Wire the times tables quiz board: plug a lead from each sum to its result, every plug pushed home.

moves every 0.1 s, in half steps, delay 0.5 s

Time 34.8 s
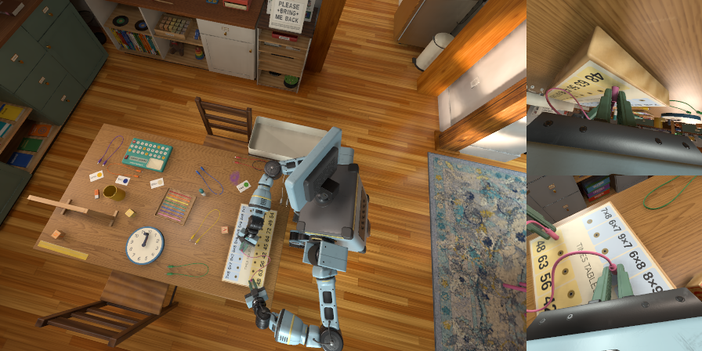C570 R483839258466569436412499547011e525790365 L497839219473570566407499463011e585781168

hold
hold
R501498502 L501498502500500500500
hold
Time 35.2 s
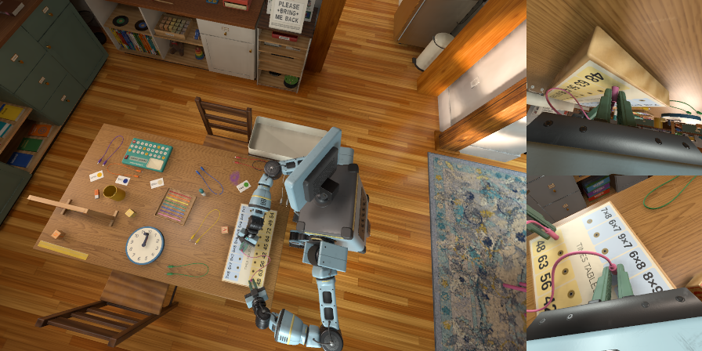C570 R483839258466570437412499547011e525790366 L497839219473570566407500463011e585781168

hold
hold
R500500500 L500500500500500500500
hold
hold
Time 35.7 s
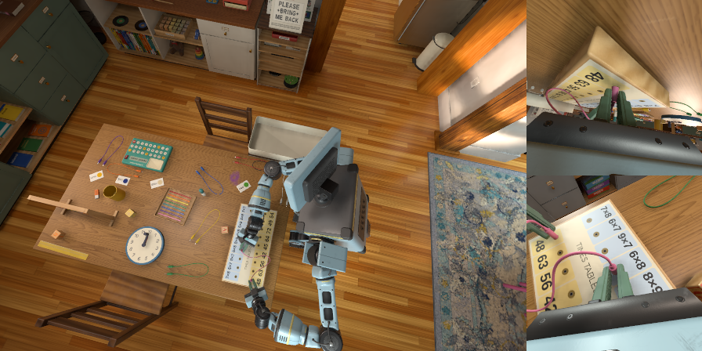C570 R483839258467571438412500547011e524789365 L497839219474571565407500463011e584781168

hold
R501500502500500500510 L501500502500500500511
hold
L500500500
hold
R501496504 L502496496
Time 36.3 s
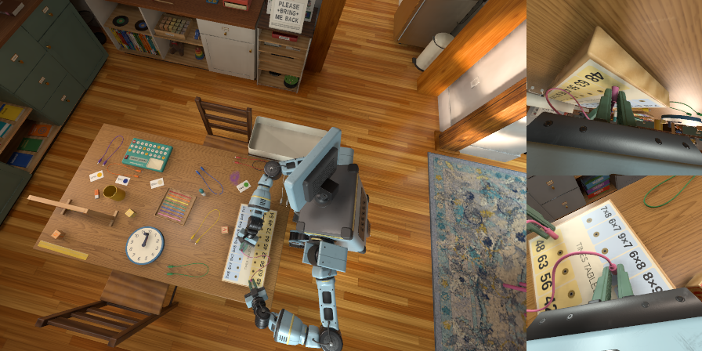C570 R483839258467571438412500547011e524789365 L497839219474571565407500463011e584781168

R511478517 L507482484501500502500
R522456533500502500500 L513464469
R532436554502504499500 L519446453
R535428564505510496500 L522438448500504500500
